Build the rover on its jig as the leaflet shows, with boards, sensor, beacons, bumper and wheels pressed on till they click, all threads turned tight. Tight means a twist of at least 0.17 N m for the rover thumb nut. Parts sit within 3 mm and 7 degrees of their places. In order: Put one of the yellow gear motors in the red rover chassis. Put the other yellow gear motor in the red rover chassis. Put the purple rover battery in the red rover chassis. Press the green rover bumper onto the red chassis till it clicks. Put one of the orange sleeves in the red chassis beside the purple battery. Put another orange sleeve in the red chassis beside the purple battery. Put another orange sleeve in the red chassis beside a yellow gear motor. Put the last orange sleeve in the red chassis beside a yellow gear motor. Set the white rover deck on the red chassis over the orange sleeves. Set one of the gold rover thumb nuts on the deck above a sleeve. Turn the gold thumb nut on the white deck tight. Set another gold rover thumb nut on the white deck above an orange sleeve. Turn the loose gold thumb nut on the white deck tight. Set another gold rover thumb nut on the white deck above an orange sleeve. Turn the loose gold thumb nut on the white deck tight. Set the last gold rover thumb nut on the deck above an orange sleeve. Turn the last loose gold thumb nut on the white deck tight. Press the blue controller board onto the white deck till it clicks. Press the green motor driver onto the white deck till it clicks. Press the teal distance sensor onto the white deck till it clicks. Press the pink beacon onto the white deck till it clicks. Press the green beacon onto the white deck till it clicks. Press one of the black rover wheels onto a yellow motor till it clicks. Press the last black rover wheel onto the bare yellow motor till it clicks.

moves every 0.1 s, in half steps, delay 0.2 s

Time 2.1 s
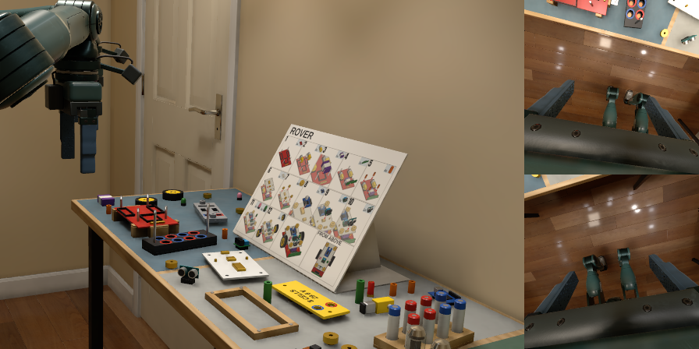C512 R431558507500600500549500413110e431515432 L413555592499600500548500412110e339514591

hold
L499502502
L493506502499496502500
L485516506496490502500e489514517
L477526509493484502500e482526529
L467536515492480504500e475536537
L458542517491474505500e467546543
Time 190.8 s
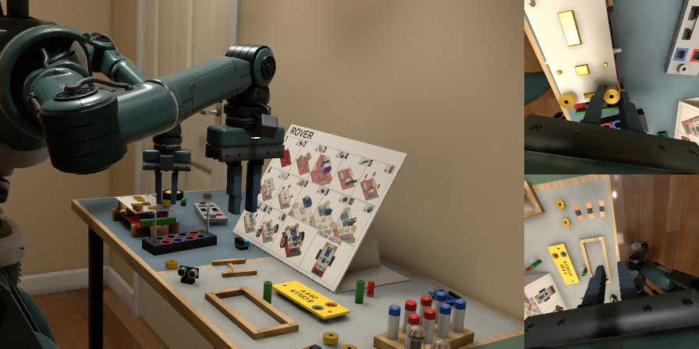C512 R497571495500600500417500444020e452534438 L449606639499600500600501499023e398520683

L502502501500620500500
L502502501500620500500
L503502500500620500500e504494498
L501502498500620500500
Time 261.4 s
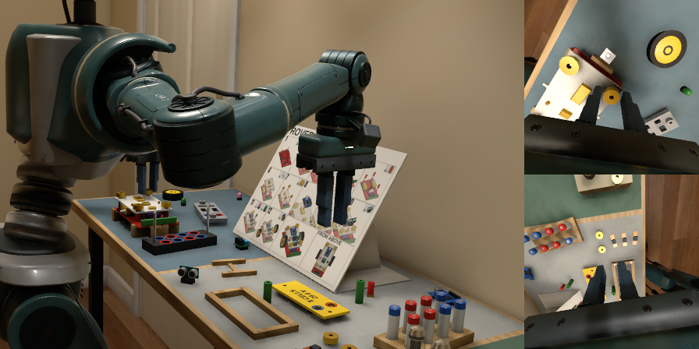C512 R530571485500600500417500444020e485534427 L434607666500600499547501588031e363529667

L500500500500378500500
L500500500500378500500
L500500500499380502500
L500500500499380502500
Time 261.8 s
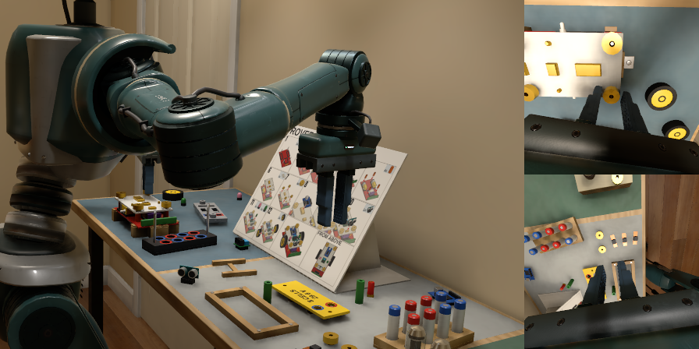C512 R530571485500600500417500444020e485534427 L434606666500600499461500592031e363529667

L501500498500378500500
L500500500500378500500
L500500500499380502500
L500500500499380502500
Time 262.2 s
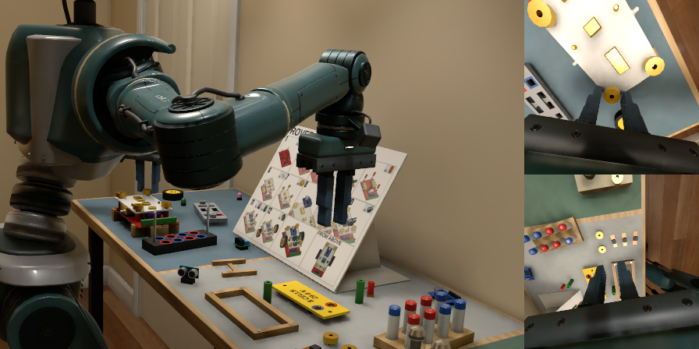C512 R530571485500600500417500444020e485534427 L434606666500600499404500526031e363529667

L500500500499380502500
L500500500500396500483
L500500500502478501500
L500500500500568500500
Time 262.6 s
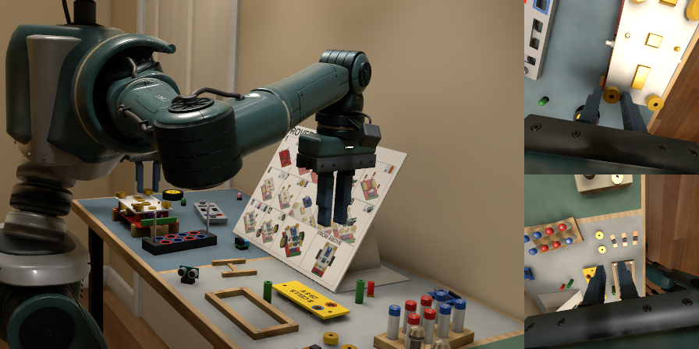C512 R530571485500600500417500444020e485534427 L434606666500600499418499443031e363528667

L500500500500612500500
L500500500500620500500
L500502500500622500500
L500502500501620498500
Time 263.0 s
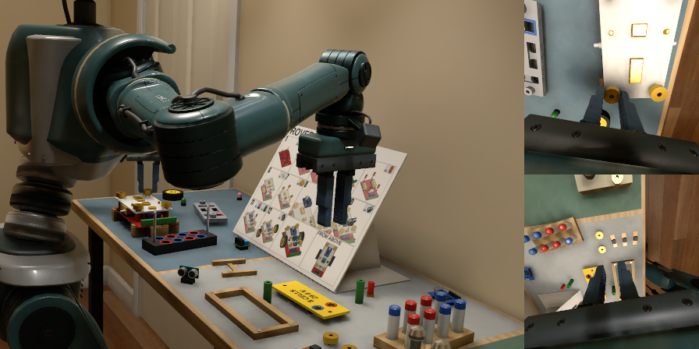C512 R530571485500600500417500444020e485534427 L434606666499600499401499486024e363528667

L500502500501620498500
L500502500500622500500
L498502499500622500500
L498502499498622499500
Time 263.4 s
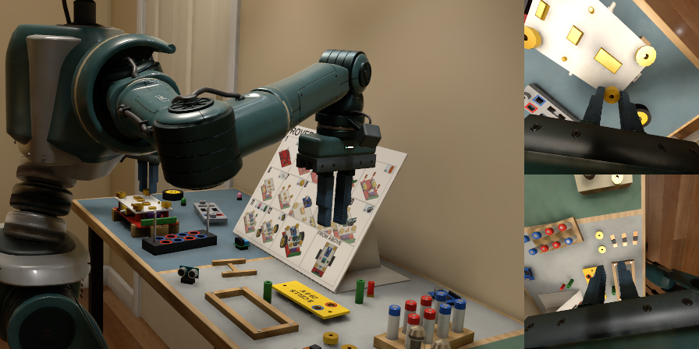C512 R530571485500600500417500444020e485534427 L434606666499600500427500568024e363528667

L498502499498620499500
L500502500500620500500
L500502500500622500500
L500502500498622499500
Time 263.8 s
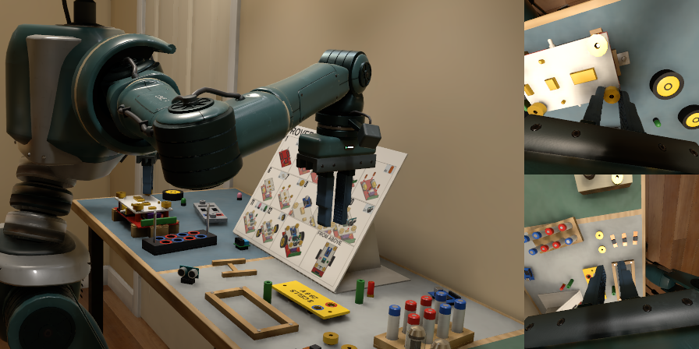C512 R530571485500600500417500444020e485534427 L434606666500600500508500600024e363527667

L500502500498620499500
L500502500500620500500
L500502500501622498500
L500502500501622498500
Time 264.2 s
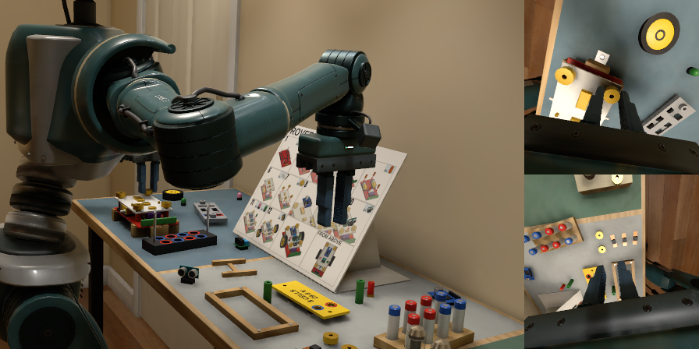C512 R530571485500600500417500444020e485534427 L434606666499600499583501556024e363527667

L500502500500622500500
L500502500500622500500
L500502500500620500500
L500502500498620499500
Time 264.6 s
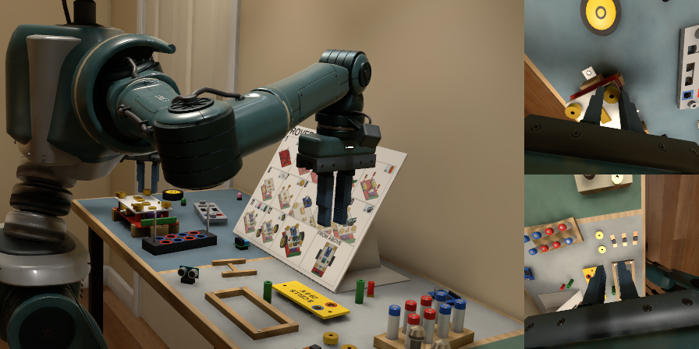C512 R530571485500600500417500444020e485534427 L434606666499600499595501470024e364527667

L500502500498622499500
L500502500500604497510
L500502500498522499507
L502500501500432500500
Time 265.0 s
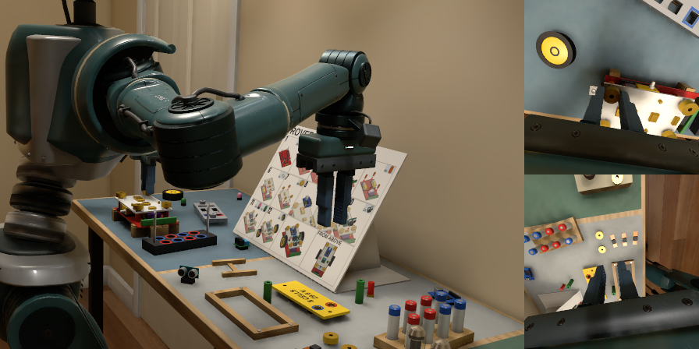C512 R530571485500600500417500444020e485534427 L434606666499600499537500407025e364527667

L500500500500388500500
L500500500500380500500
L500500500500378500500
L500500500499378502500
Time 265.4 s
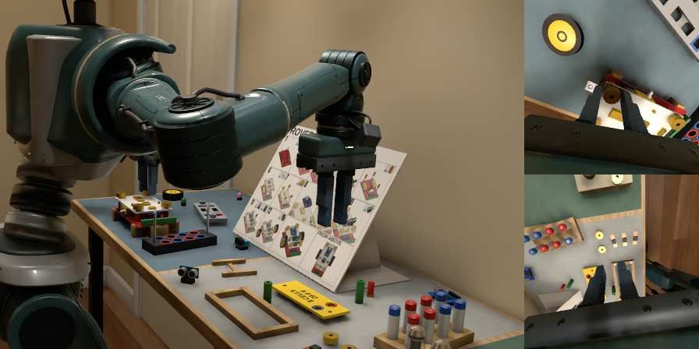C512 R530571485500600500417500444020e485534427 L434607666500600499575500434031e364526667

L500500500499380502500
L500500500500380500500
L500500500500380500500
L500500500500378500500
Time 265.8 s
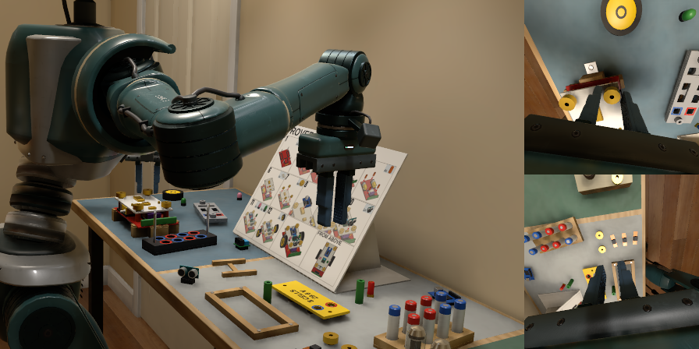C512 R530571485500600500417500444020e485534427 L434607666499600499598501518031e364526667

L500500500500378500500
L500498500500380500500
L500498500499380502500
L500500500499378502500
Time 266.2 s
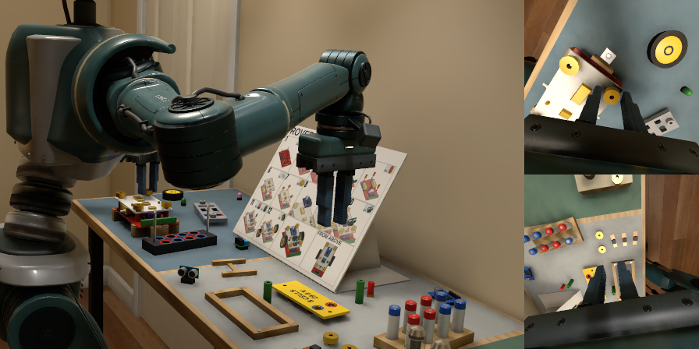C512 R530571485500600500417500444020e485534427 L434607666500600499547501588031e364526667

L500502500500378500500
L501500498500380500500
L500500500499380502500
L500500500499378502500
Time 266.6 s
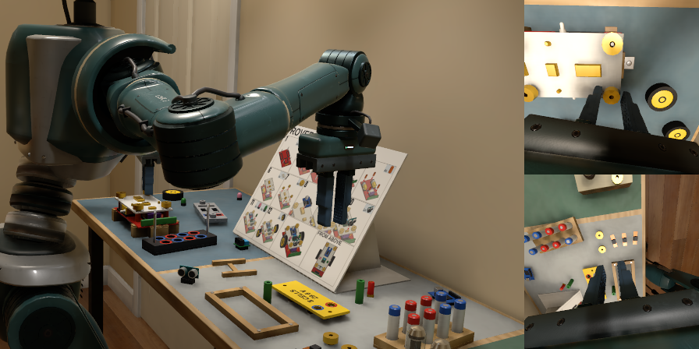C512 R530571485500600500417500444020e485534427 L434607666500600499451501587031e364526667

L500500500502378501500
L500500500502380501500
L500500500499380502500
L500500500499378502500
